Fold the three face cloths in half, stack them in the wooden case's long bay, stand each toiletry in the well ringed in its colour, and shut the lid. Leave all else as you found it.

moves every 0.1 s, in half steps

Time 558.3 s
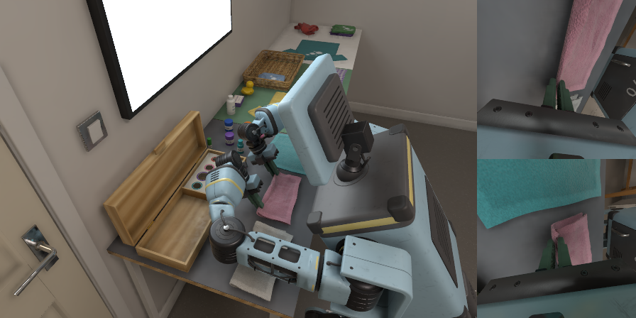C540 R533720484551584480578446470007e573663533 L516721440551584481578445470005e489676374

L494504501
hold
R500500500
hold
R500500500500500500515 L498500500500500500517
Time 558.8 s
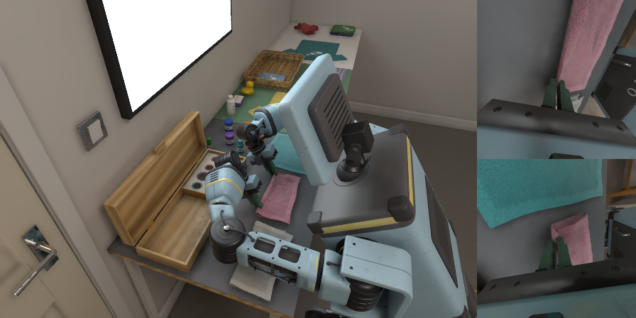C540 R533721485551584480578446470007e572664532 L516721440551584481578446470005e489676374

R500496500 L498496500
R500494500500500500515 L500494502500500500509
R494490501 L496490503
R489488505500500500504 L489488505500500502504e501484504
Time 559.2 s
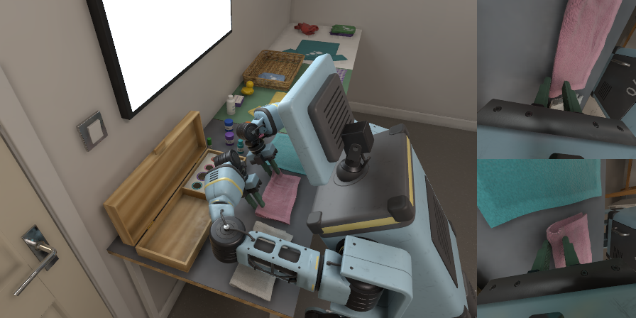C540 R533719485551584480578446470024e572663532 L515720441551584481578446470024e489676374

R483482506501500504500 L483482506501500506500
R481476508505500511508 L481476508503500510508
R481466508508498519500 L481468506506500517500
R483462506509500525509 L485462506509500523509
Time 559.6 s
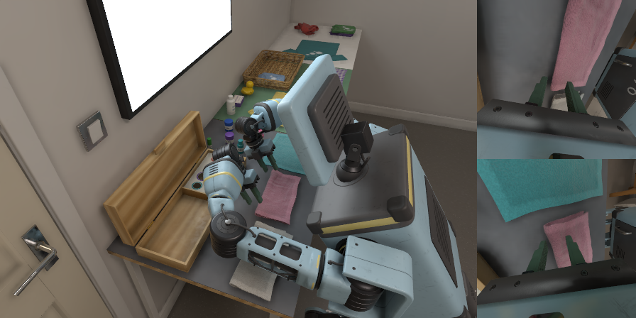C540 R529714487544588483582453468036e572660532 L511715442544588483582453469036e489670375

R492460501511500528500 L494458503513500528500
R500460500511500528500e531468508 L500460500511500528500
R504474499506500517500 L502474498506500519500
R502492500501500506500
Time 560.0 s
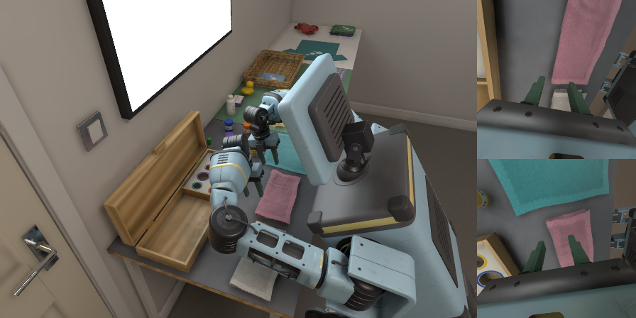C540 R528707487528595489589470466045e578655534 L510707442528595489589470466045e489661372

hold
hold
hold
B500498500
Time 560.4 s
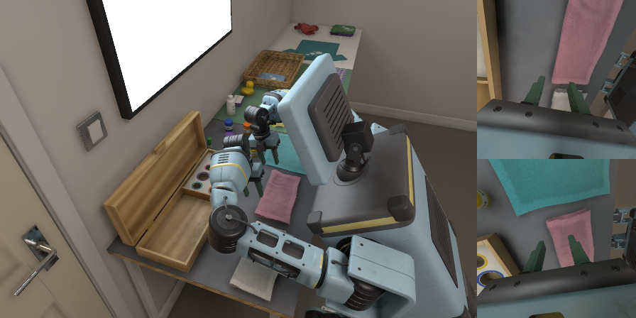C540 R528707487527596489589471466045e578655534 L510707442527596489589471466045e489661372

B500494500
L500500502 B500488500
B500484500
B500480500
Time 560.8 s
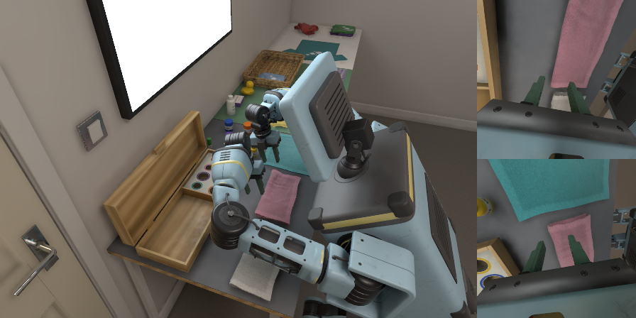C540 R529707491527596489589471466045e580655538 L512707447527596489589471466045e491662376

B500476500
B500472500
B500469499
B500467499
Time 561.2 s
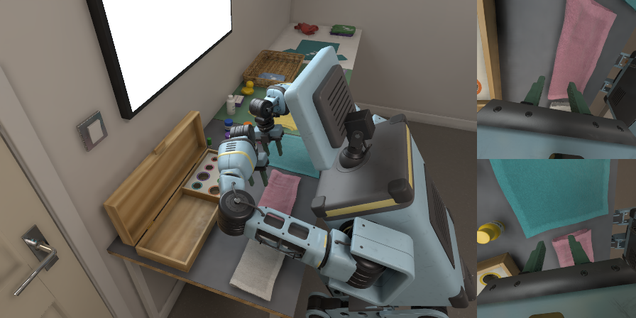C540 R534707502527596489589471466045e584655549 L516707458527596489589471466045e495662387

B500465500
B500464500
B500463500
B500462500
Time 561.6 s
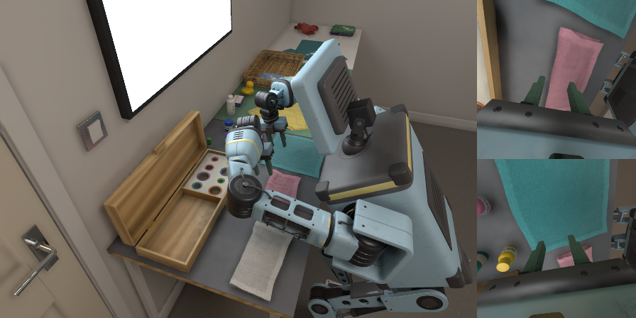C540 R539707516527596489589471466045e590655563 L522707472527596489589471466045e500662402

B500462500
B500464499
B500465499
B500467500
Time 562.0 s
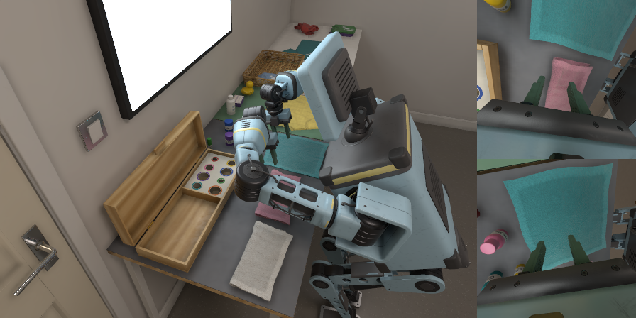C540 R545707531527596489589471466045e596655578 L528707487527596489589471466045e506662417

B500470500
B500473500
B500476500
B500480500
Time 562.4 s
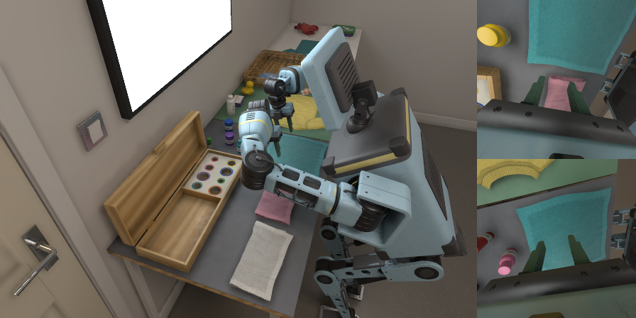C540 R550707543527596489589471466045e600655589 L532707499527596489589471466045e510661428

B500484499
B500489500
B500494500
hold
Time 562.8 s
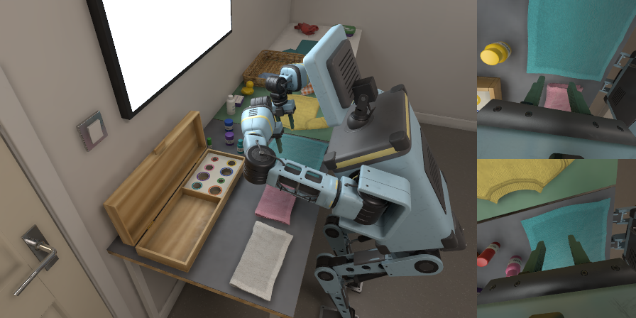C540 R552707548527596489589471466045e602655594 L534707504527596489589471466045e512661433

hold
R508504499501500504500 L508504499501500504500
R518510498503500508503 L520510499503500508503
R530514500504500513500 L532514498504500513500
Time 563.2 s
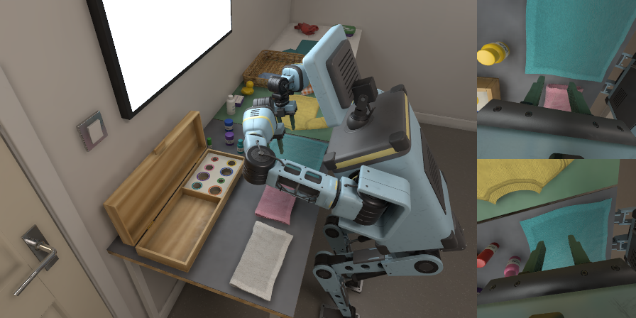C540 R553708547524596490590474465047e604655595 L536708503524596490590474465048e512661433

R536518499506500517500 L539516497506500517500
R539520497508500519500 L543518497508500517500
R541520497508500519500 L542518499508500517500
R540520499508500517500 L543520497508500519500
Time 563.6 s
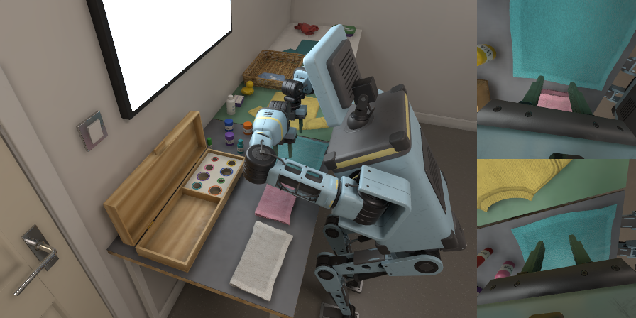C540 R562712547511599496593488464048e614657599 L545712503512599495592487464048e512660433

R538518499506500517500 L541518497508498519500e509480511
R531514498504500515500 L534516498506498513500
R522510499505500511500 L524510499505500509500
R512506500 L512506500
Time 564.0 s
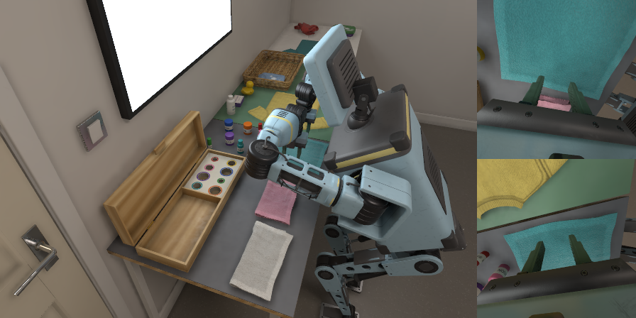C540 R568715546500600500593500464048e623660601 L552716502501600500593499464048e514657435

hold
L500500500500500500500
hold
R500502500 L500502500
R498512500 L498512500
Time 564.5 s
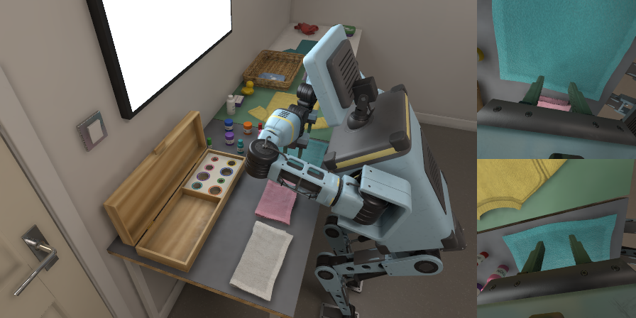C540 R569715546500600500593500464048e623660601 L552716502500600500593500464048e514657435

R498522498 L496522500
R498528498 L494530499
R498530498e494504499 L492532497
R500526498 L496526498
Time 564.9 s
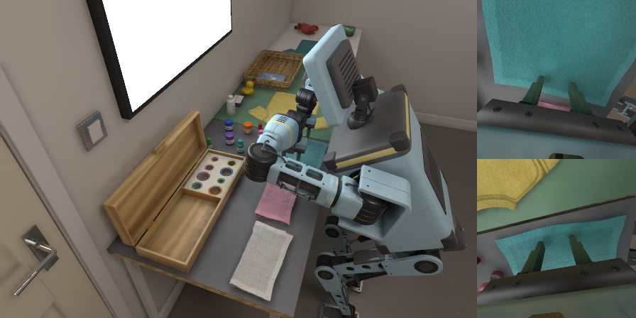C540 R568722546500600500593500464048e622662601 L551722502500600500593500464048e513660435

R500518498 L498518500
R500514500 L500512502
R500510500 L500510500
L500506500
